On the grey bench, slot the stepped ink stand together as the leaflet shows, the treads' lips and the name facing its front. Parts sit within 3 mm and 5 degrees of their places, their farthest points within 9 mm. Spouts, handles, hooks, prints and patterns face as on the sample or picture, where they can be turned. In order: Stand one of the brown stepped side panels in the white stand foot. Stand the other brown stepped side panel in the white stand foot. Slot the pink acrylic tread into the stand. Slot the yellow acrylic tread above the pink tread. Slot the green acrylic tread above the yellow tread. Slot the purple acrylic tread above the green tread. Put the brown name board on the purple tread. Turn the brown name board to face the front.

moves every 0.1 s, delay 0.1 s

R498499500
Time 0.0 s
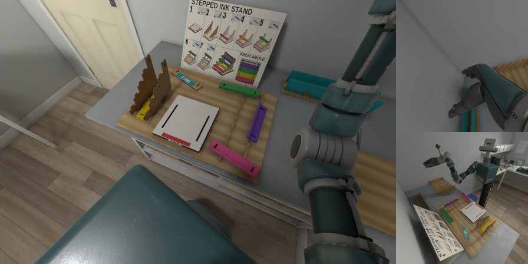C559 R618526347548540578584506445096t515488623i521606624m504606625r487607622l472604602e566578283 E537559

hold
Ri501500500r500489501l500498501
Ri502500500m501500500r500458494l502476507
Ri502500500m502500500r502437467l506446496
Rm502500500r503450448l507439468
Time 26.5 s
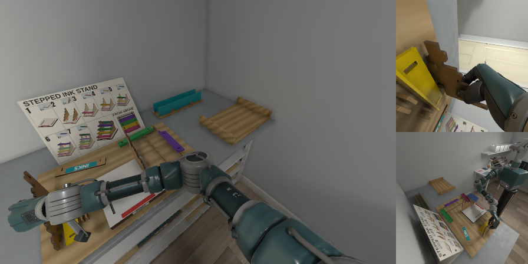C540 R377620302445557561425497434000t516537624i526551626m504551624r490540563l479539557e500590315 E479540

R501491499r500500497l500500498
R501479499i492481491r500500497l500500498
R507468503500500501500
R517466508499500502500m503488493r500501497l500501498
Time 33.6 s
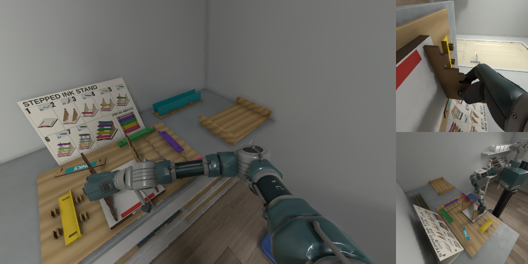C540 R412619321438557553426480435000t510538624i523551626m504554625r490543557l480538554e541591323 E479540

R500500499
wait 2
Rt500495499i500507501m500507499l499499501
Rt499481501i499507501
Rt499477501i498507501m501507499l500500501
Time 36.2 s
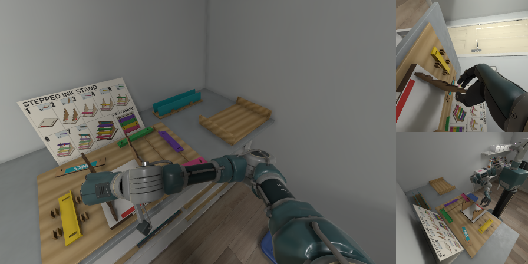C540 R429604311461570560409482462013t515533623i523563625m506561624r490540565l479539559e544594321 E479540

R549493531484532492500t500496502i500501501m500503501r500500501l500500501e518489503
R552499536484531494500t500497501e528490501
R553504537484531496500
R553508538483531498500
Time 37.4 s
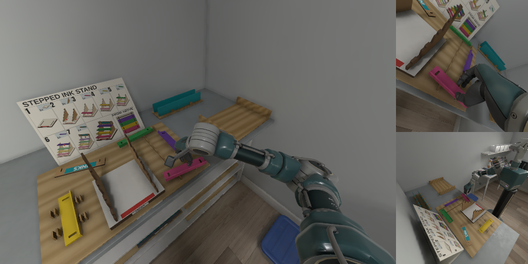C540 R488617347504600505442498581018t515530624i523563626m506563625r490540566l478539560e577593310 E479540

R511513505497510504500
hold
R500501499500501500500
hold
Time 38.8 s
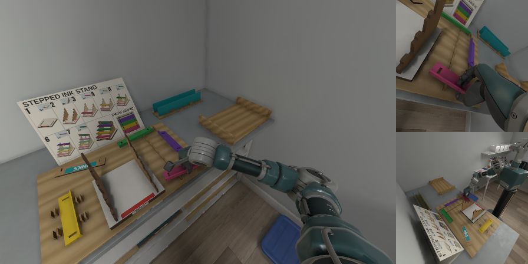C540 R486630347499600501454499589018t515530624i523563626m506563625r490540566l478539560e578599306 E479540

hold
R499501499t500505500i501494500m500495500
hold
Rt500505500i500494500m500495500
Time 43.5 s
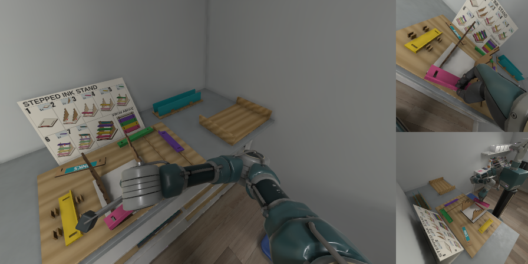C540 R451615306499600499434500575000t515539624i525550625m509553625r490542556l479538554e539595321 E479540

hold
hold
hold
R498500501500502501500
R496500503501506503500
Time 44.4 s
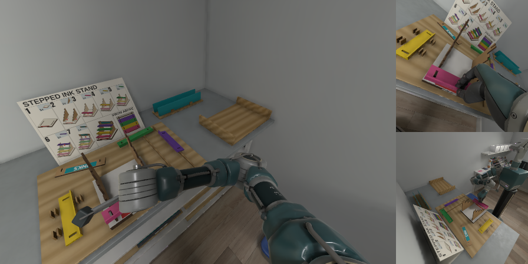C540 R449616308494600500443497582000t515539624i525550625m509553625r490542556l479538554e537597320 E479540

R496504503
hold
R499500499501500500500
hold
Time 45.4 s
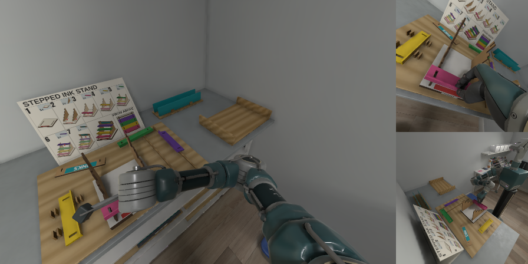C540 R447618310491600500448495585000t515539624i525550625m509553625r490542556l479538554e537599319 E479540

R500503500
R501501500
R501500500
R500500500
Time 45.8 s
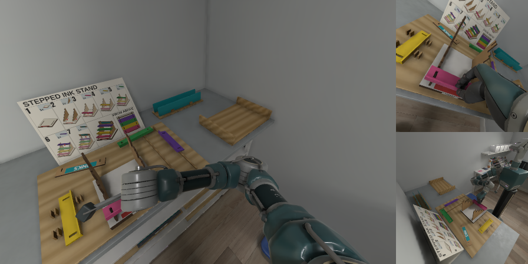C540 R447619311490600499447496585000t515539624i525550625m509553625r490542556l479538554e539600319 E479540

R499501500
R498501499501500499500
R498501497
R497501497502500498500
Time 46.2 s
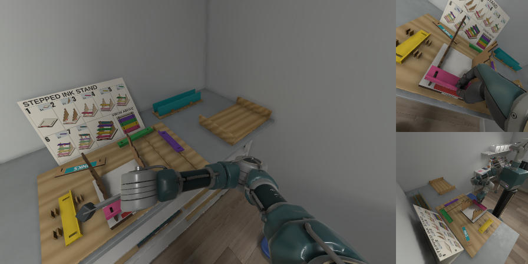C540 R447619311491600500447495585000t515539624i525550625m509553625r490542556l479538554e538600319 E479540

R497502497502500497500
R498502498502500497500
R499501498502500498500
R501500499
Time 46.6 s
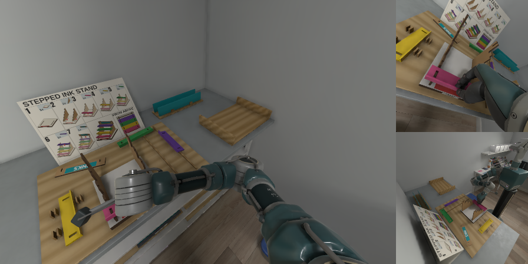C540 R446620310495600502448495585000t515539624i525550625m509553625r490542556l479538554e536599319 E479540

hold
R501500500
hold
hold
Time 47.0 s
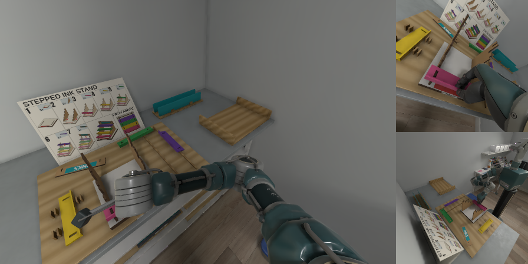C540 R447620311495600503447495585000t515539624i525550625m509553625r490542556l479538554e536599319 E479540

hold
R499501499
hold
hold
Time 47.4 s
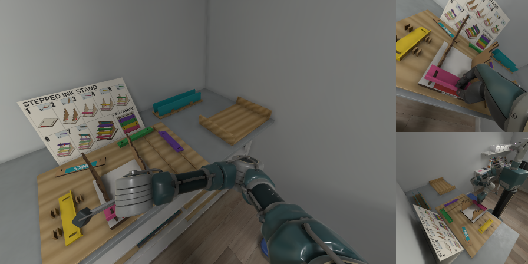C540 R447620311495600503447495585000t515539624i525550625m509553625r490542556l479538554e536599319 E479540

R499500499
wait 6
R498500498
R497502497
R497504496
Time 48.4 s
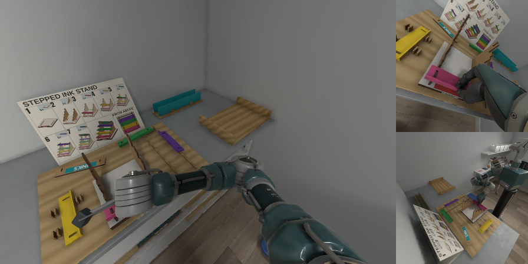C540 R446621311495600503447495585000t515539624i525550625m509553625r490542556l479538554e535599319 E479540

R497506496
R497507497
R496508496
R495508494
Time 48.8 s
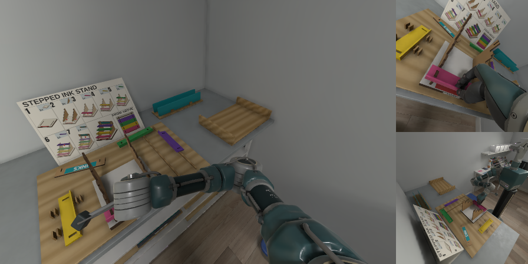C540 R445622310495600504448494585000t514539624i525550625m509553624r490542556l479538554e535600318 E479540

R493509493
hold
R495509494l500500501
hold
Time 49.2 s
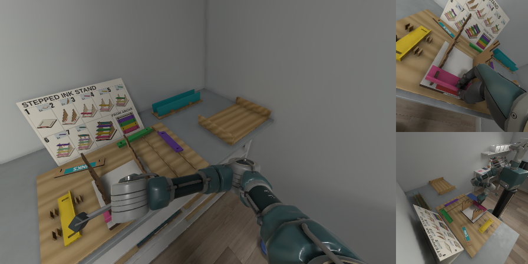C540 R444622310494600504448494585000t513538624i524549625m509552624r490542556l479538554e532601318 E479540

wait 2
R495511494
R494513493
hold
R495513493
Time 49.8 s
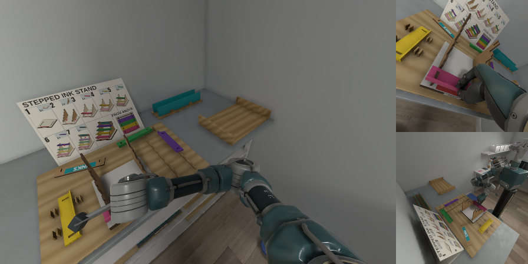C540 R443623310494600504449493585000t512538624i524548625m508551624r490542556l479538554e532601318 E479540

Re501501499
hold
hold
R497510495t506526489i496489495m497490495
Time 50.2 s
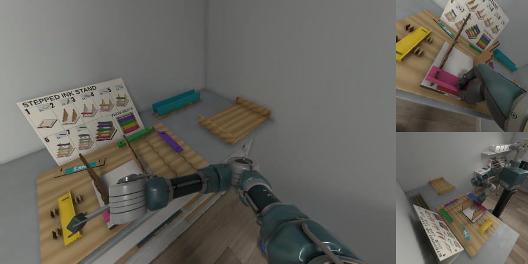C540 R443622310494600505449493585000t512538624i524548625m508551624r490542556l479538554e531600319 E479540

R498507497t502509497i499496498m499497498
R499504499t500499500i501500500m501500500
R501500500t501499500i501501500m501501500
R501494500t501499500i501503500m500502500
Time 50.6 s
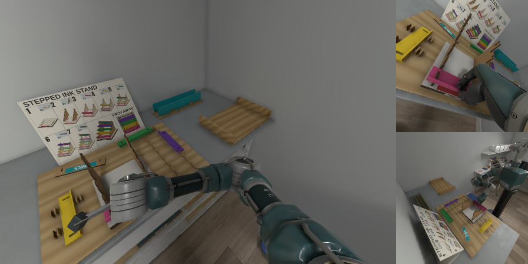C540 R444622310495600504448494585000t510536624i523548624m508552624r490542556l479538554e533600319 E479540

R502486500500500499500t501499500i500504500m500503500
R501477500500504499500t502496500i500508500m500507500r500499501l500500501
R501473498500508500500t503494500i500512501m499509501r500497503l500500502e484487505
R501475497500515500500t503497500m499508501r500499506e479480508
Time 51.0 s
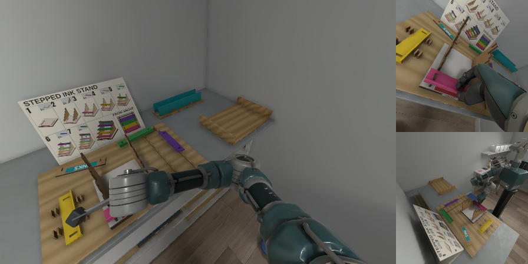C540 R445617310496600503449495586006t511533624i524553624m509555624r490542556l478538555e532598320 E479540

R501478497500521499500m498504501l501500502e476462514
R501481498500524499500r500500503l501500502e478438520
R502485500500525499500i500501500r500500502e480424518
R503489502500523499500t501500500r500500502e484434511
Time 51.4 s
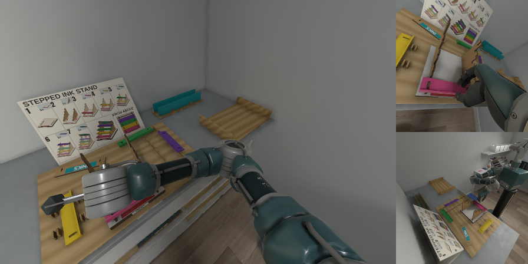C540 R446609310497600503473496596017t514530624i524563625m507563625r490540562l479538557e523583325 E479540

R502494502500518500500r500500502l500501501e487457503
R500497501500511500500r500500502e493478501
R499499500500505500500r500500502l500501501
hold
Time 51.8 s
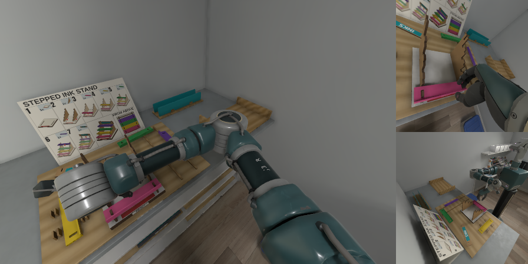C540 R447606311498600504496496600018t515530624i524563625m507563625r490540564l478538558e518564328 E479540

hold
hold
B501500503
B502503515
B505507532
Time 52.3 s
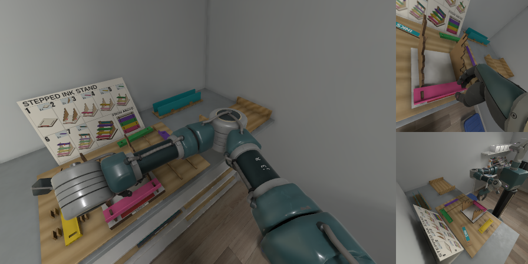C540 R447605311498600504499496600018t515530624i524563625m507563625r490540566l478539559e518563328 E479540

B507511550
B509514563
B509516570
B510516571
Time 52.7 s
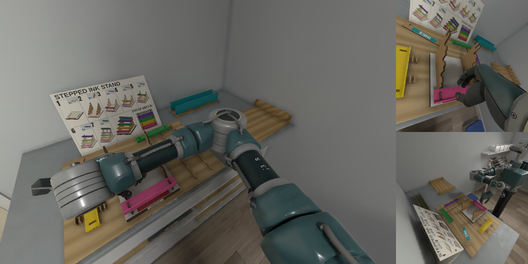C540 R446606311498600504499496600018t515530624i524563625m507563625r490540566l478539559e517563328 E479540

B509514566
B508512556
B505509541
B503505523
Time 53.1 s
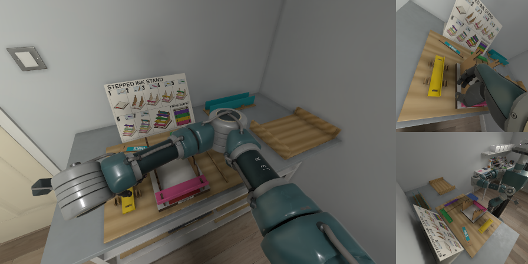C540 R447606311498600504499496600018t515530624i524563625m507563625r490540566l478539559e518563328 E479540

hold
hold
hold
R500500499
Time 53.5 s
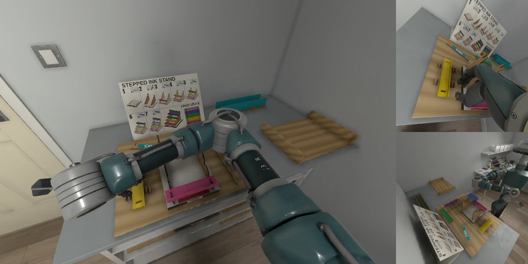C540 R447605311498600504499496600018t515530624i524563625m507563625r490540566l478539559e518563328 E479540

hold
hold
R499500502500507500500
R498501506500514500500
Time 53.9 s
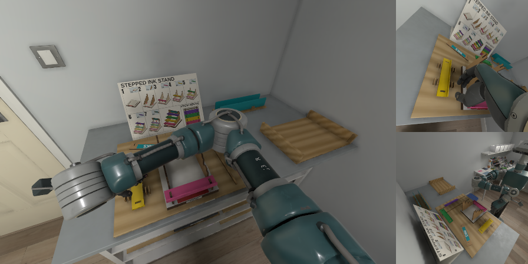C540 R447606311498600504499496600018t515530624i524563625m507563625r490540566l478539559e518563328 E479540

R495505512500523499500
R494510517499530499500
R493513520499536500500
R495515520499538501500
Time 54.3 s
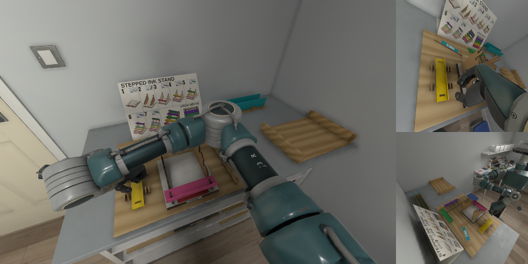C540 R445608316500600503528497596018t515530624i524563625m507563625r490540566l478539559e512556327 E479540

R496514518500539501500
R497514515500539500500e478494491
R496515512500536500500e478490490
R496516511500531501500e485501493
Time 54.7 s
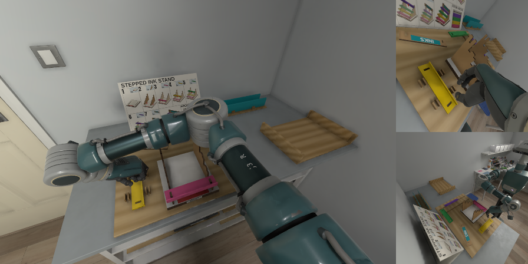C540 R444613323500600501569499573018t515530624i524563625m507563625r490540566l478539559e504553323 E479540

R497516508500523501500e490515496
R499516505499515500500
R499510502500507500500
hold
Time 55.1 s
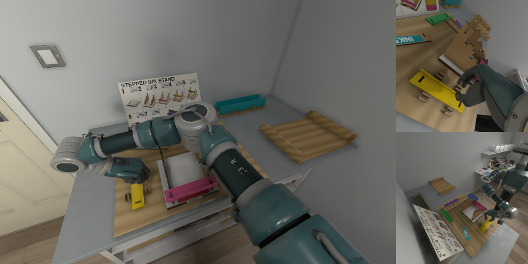C540 R443620327500600500592500540018t515530624i524563625m507563625r490540566l478539559e499556321 E479540

R500500499
hold
R500500499500500500500
hold
hold
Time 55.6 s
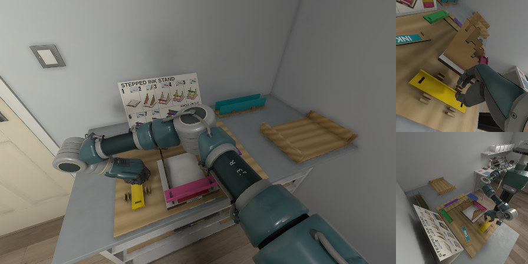C540 R443622327500600500593500536018t515530624i524563625m507563625r490540566l478539559e499557321 E479540

hold
hold
R501499499
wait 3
R498508507500501500500
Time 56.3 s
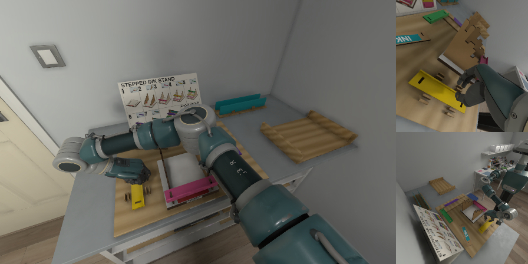C540 R443622327500600500593500537018t515530624i524563625m507563625r490540566l478539559e499557321 E479540

R496516514501501501500e496514498
R496521515501501501500e498521498
R498520510
R499517504501501500500
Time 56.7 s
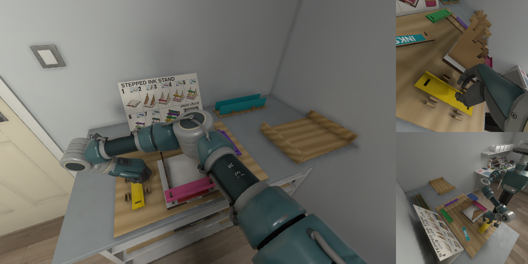C540 R442626331500600501593500536018t515530624i524563625m507563625r490540566l478539559e498562321 E479540

R500513500
R500507498
R500502499
hold
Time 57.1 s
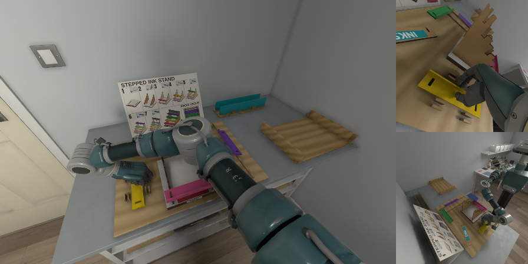C540 R442632333500600501594500535018t515530624i524563625m507563625r490540566l478539559e498565320 E479540

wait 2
Rt500504500i500495500m500495500
hold
R500501499i500495500m500495500
Rt500504500i500495500m500495500
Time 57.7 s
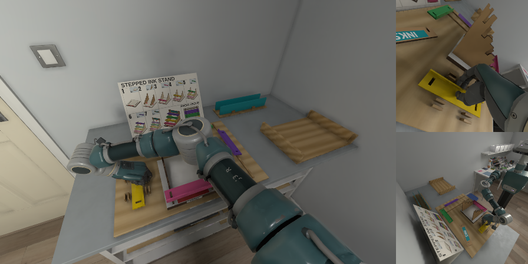C540 R442632333499600501594500535012t515532624i524560625m507559625r490540566l478539559e498565320 E479540

Ri500495500m500495500
Rt500504500i499500500m500500499
Rt500504500
Rt500505500m500502500
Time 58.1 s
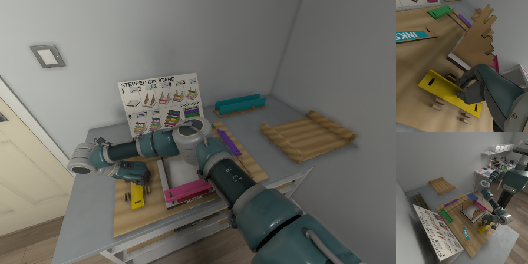C540 R441632333499600502594500535006t515536624i524557626m507557625r490540566l478539559e498565320 E479540

Rt500505500
Rt500505500
Rt500507498i500495499m499496499
Rt502520492i499488496m499489495r500500498l501500498
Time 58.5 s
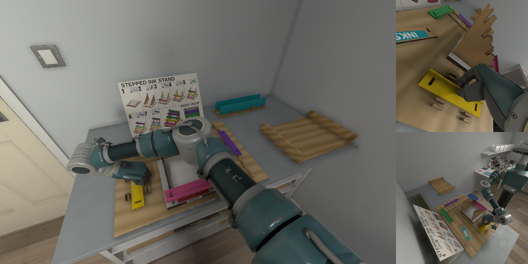C540 R441632333499600502594500535003t515540625i523558626m507558626r490540566l478539559e498565320 E479540

Rt504530484i497483493m499484492r500500497
Rt505533482i496482492m499484491l501501497
Rr500500497
Rt504531483r500500497l501500498
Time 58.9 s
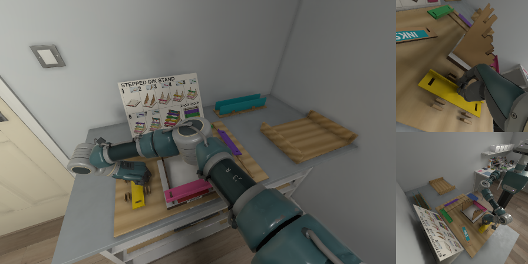C540 R441632333499600501594500535000t516543624i523556625m509556625r490540563l479539557e498565320 E479540

Rl500500498
Rr500500497l500500498
hold
Rm496484492r500501497l500501498
hold
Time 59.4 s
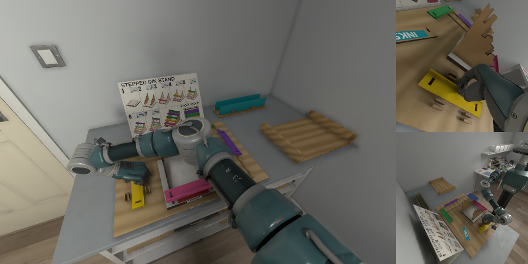C540 R441632333500600502594500535000t516543624i522555625m509555625r490540559l479540554e498565320 E479540

hold
Rl502498502
hold
hold
Rm502484491l501499501
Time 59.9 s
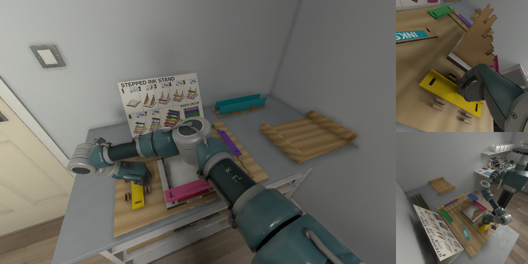C540 R442632333500600502594500535000t514543624i522555625m503555625r490541558l479539554e498565320 E479540

hold
hold
hold
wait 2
R500492499
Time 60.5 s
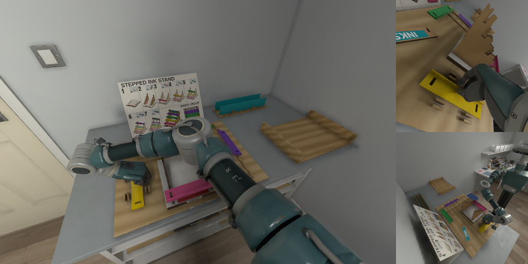C540 R441632333500600502594500535000t513542624i522555625m501555625r490541558l480538554e498565320 E479540

R500483498500499500500
R501473497500494500500
R502468496500486500500e509472506
R505464492500477500500e514454506
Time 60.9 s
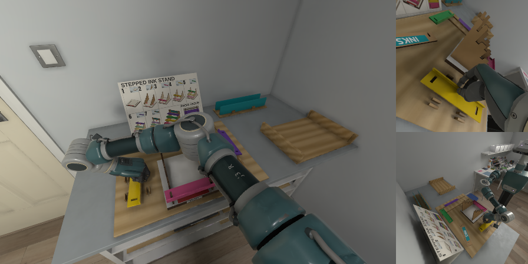C540 R442625333500600501592500540000t514542624i522556625m501554624r490541558l480538554e499562321 E479540

R508463487499469500500e516439503
R512467483499465499500e522441501
R514472482499463499500e528455502
R514477483499462500500e533470504
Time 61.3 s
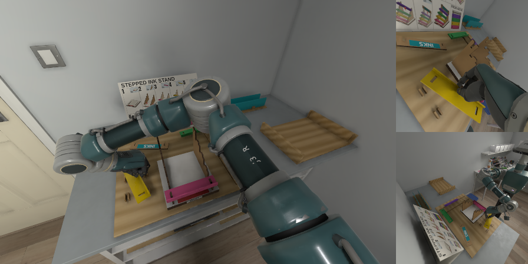C540 R445612328499600501566500575000t514542624i522556625m501553624r490541558l480538554e505541322 E479540

R513480485499462500500e536478505
R513483486499462500500e538482504
R512484486499462500500
R512486488499462499500e544496505
